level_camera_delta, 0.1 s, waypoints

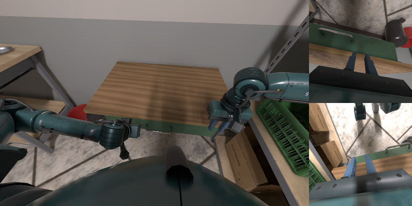R 233 386 229, 0 100 -1, -99 0 14, 26. L -103 474 289, 9 78 62, -99 1 14, 26. Base. Camera 1293, 0 73 68, 100 0 0

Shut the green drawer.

R500498499500500499540 L498493499496500501540 B500500500
